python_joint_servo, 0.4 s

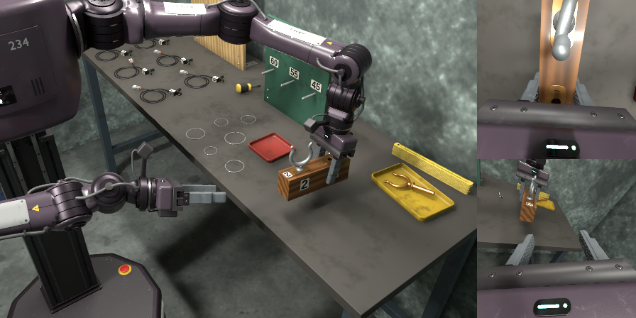R joints 57 14 -94 98 8 -19 -153, 445 264 178, 39 90 -19, 83 -25 51, 75. L joints 77 71 -85 52 -83 13 153, 454 577 87, 4 -20 -98, -99 12 -7, 45. Torso joints 733. Camera 1037 -103 810, -64 46 -61, 59 81 0
right.servo_j([0.987, 0.251, -1.645, 1.702, 0.138, -0.327, -2.677])
right.gripper.move(0.075)
left.servo_j([1.345, 1.239, -1.478, 0.907, -1.454, 0.218, 2.674])
left.gripper.move(0.045)
torso.move(0.733)

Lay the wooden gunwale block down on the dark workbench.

right.servo_j([0.986, 0.252, -1.646, 1.704, 0.140, -0.327, -2.678])
left.servo_j([1.309, 1.164, -1.538, 0.759, -1.428, 0.218, 2.639])
left.gripper.move(0.030)
